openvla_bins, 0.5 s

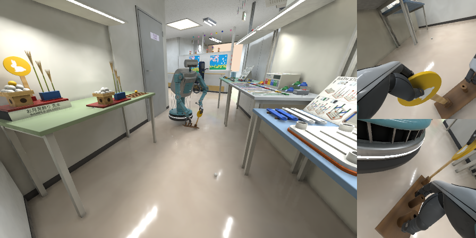R 155 73 2238, -24 95 19, 77 7 63, 76, tips 15 2 125, 21 91 125, 4 94 125. L 384 -109 2319, -31 94 16, -52 -30 80, 5, tips 15 -38 125, 21 -57 125, 4 -58 125. Base. Camera 1036, -1 -93 -37

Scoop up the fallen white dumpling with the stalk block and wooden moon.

128 128 128 128 128 128 161 128 121 128 129 132 128 128 130 128 128 131 129 128 128 128 0 128 124 126 128 132 127 128 130 127 128 128 128
